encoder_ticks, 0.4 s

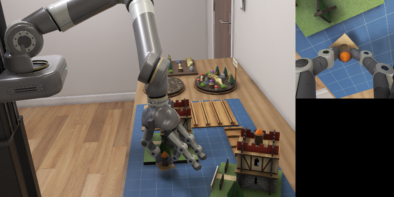R joints -13 66 -61 113 63 62 -74, 473 -287 68, 4 -3 -100, 83 -56 5, 15, tips 0 -21 175, 30 112 168, 0 18 177, -30 116 165. Torso joints 857. Base. Camera 357 -1173 624, 8 92 -37, 99 -12 -8
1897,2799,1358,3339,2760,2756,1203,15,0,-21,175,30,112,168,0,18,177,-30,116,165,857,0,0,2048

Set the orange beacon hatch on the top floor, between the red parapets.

1797,2727,1258,3363,2637,2827,1329,0,0,-1,167,30,108,170,0,-13,162,-30,104,172,857,0,0,2048
